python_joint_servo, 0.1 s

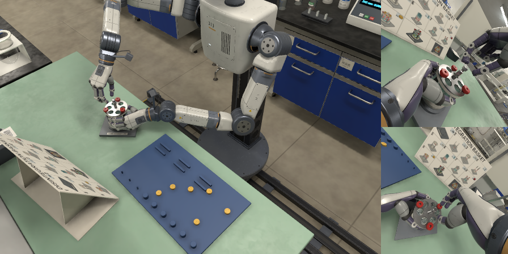R joints 110 48 -111 104 75 -53 46, 602 -184 166, 0 -1 -100, 96 29 0, 27, tips 15 26 125, 24 68 126, 6 68 125, -10 40 66, -21 39 59. L joints 25 2 -43 90 8 -26 94, 591 -164 78, 20 -96 -19, -98 -21 0, 77, tips 15 -1 125, 21 -93 125, 4 -94 126, -13 -94 122, -27 -89 109. Torso joints 631. Base. Camera 971 774 1008, -43 -52 -74, -73 68 -6
right.servo_j([1.924, 0.842, -1.946, 1.817, 1.313, -0.923, 0.810])
right.gripper.move(0.027)
right.move_thumb(0.015, 0.026, 0.125)
right.move_index(0.024, 0.068, 0.126)
right.move_middle(0.006, 0.068, 0.125)
right.move_ring(-0.010, 0.040, 0.066)
right.move_little(-0.021, 0.039, 0.059)
left.servo_j([0.430, 0.030, -0.750, 1.570, 0.135, -0.451, 1.635])
left.gripper.move(0.077)
left.move_thumb(0.015, -0.001, 0.125)
left.move_index(0.021, -0.093, 0.125)
left.move_middle(0.004, -0.094, 0.126)
left.move_ring(-0.013, -0.094, 0.122)
left.move_little(-0.027, -0.089, 0.109)
torso.move(0.631)
base.move(0.000, 0.000, 0.000)

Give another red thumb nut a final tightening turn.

right.servo_j([1.875, 0.856, -1.907, 1.704, 1.588, -0.811, 0.271])
right.move_little(-0.021, 0.039, 0.058)
left.servo_j([0.431, 0.031, -0.750, 1.573, 0.138, -0.452, 1.636])
left.gripper.move(0.063)
left.move_thumb(0.015, -0.020, 0.125)
left.move_index(0.021, -0.083, 0.127)
left.move_middle(0.003, -0.088, 0.126)
left.move_ring(-0.013, -0.091, 0.122)
left.move_little(-0.027, -0.091, 0.109)
torso.move(0.629)
